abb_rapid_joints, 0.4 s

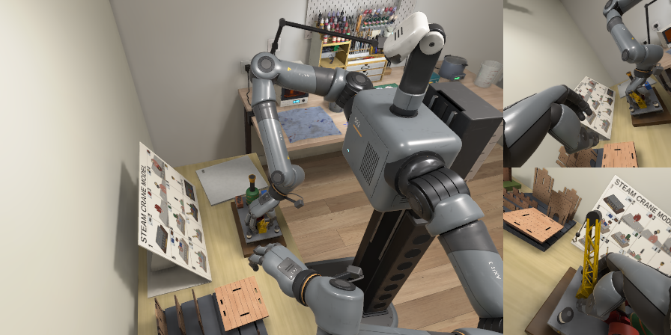R joints 100 39 -114 121 -142 58 -57, 417 -9 80, 0 9 -100, 99 12 1, 26, tips 16 25 123, 25 67 125, 6 67 123, -14 43 57. L joints -19 67 20 115 -61 59 127, 436 263 296, 20 -36 -91, -54 74 -41, 34, tips 17 -21 124, 26 -72 125, 6 -72 125, -15 -71 121. Torso joints 699. Base. Camera 525 620 948, -9 -73 -68, -99 14 -1
T_ROB_R: MoveAbsJ [99.8,39.1,-114.2,121.4,-142.4,57.9,-57.2], vmax, fine, tool0;
T_ROB_R: g_MoveTo 25.6;
T_ROB_R: Set_thumb [16.5,24.8,123.4];
T_ROB_R: Set_index [25.4,67.2,124.6];
T_ROB_R: Set_middle [5.6,66.6,123.1];
T_ROB_R: Set_ring [-13.6,43.0,56.5];
T_ROB_L: MoveAbsJ [-18.5,66.8,19.8,115.0,-61.4,58.7,126.7], vmax, fine, tool0;
T_ROB_L: g_MoveTo 34.4;
T_ROB_L: Set_thumb [17.0,-21.3,123.7];
T_ROB_L: Set_index [25.8,-72.2,125.1];
T_ROB_L: Set_middle [5.6,-72.2,124.8];
T_ROB_L: Set_ring [-14.7,-71.0,121.0];
Set_torso [698.7];
Set_base [0.0,0.0,0.0];

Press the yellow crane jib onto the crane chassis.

T_ROB_R: MoveAbsJ [101.7,39.5,-114.4,122.4,-141.0,57.6,-57.0], vmax, fine, tool0;
T_ROB_R: g_MoveTo 35.8;
T_ROB_R: Set_thumb [16.5,20.8,123.4];
T_ROB_R: Set_index [26.4,74.1,124.6];
T_ROB_R: Set_middle [5.6,73.5,124.2];
T_ROB_R: Set_ring [-13.5,41.7,62.5];
T_ROB_L: MoveAbsJ [-18.6,66.9,20.0,115.0,-61.4,58.8,126.9], vmax, fine, tool0;
T_ROB_L: g_MoveTo 35.6;
T_ROB_L: Set_thumb [17.0,-20.4,123.7];
T_ROB_L: Set_index [25.5,-72.7,125.3];
T_ROB_L: Set_middle [5.6,-73.0,124.8];
T_ROB_L: Set_ring [-15.3,-72.7,121.0];
Set_torso [697.4];
